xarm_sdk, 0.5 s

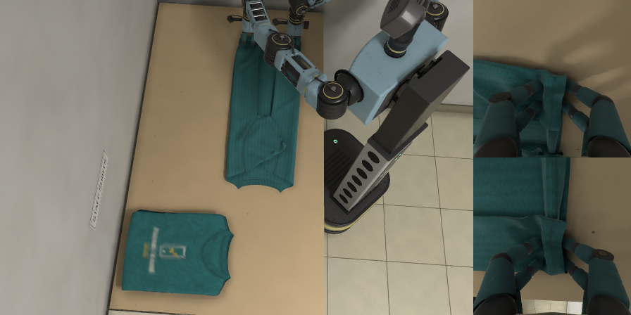R 471 -36 16, -4 4 -100, 70 -71 -5, 28, tips 18 -24 130, 19 21 130, -19 21 130, -19 -23 130. L 599 90 16, -3 4 -100, 70 -71 -5, 30, tips 19 23 130, 19 -23 130, -19 -23 130, -19 21 130. Base. Camera -268 948 1651, 28 -26 -92, -66 -75 1
right.set_servo_cartesian([470.5, -35.7, 16.0, -176.9, 0.1, 44.3])
right.set_gripper_position(217)
right.move_thumb(18.5, -23.6, 130.3)
right.move_index(18.6, 21.0, 130.1)
right.move_middle(-18.6, 21.4, 129.9)
right.move_ring(-18.6, -22.9, 130.3)
left.set_servo_cartesian([599.5, 89.6, 15.7, -177.0, -0.2, 44.4])
left.set_gripper_position(227)
left.move_thumb(18.7, 23.1, 130.1)
left.move_index(18.6, -22.9, 130.2)
left.move_middle(-18.6, -23.1, 129.9)
left.move_ring(-18.6, 21.5, 129.8)
base.move(0.0, 0.0, 0.0)

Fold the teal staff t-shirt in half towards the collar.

right.set_servo_cartesian([470.4, -35.6, 12.3, -177.0, 0.2, 44.3])
right.set_gripper_position(0)
right.move_thumb(18.4, -11.1, 128.5)
right.move_index(18.6, 5.0, 126.8)
right.move_middle(-18.6, 5.7, 126.9)
right.move_ring(-18.6, -6.1, 126.9)
left.set_servo_cartesian([600.0, 89.8, 11.5, -177.2, -0.1, 44.4])
left.set_gripper_position(0)
left.move_thumb(18.7, 9.6, 128.1)
left.move_index(18.6, -5.2, 126.4)
left.move_middle(-18.6, -5.7, 126.4)
left.move_ring(-18.6, 4.3, 125.9)
base.move(-0.1, -0.1, 0.0)
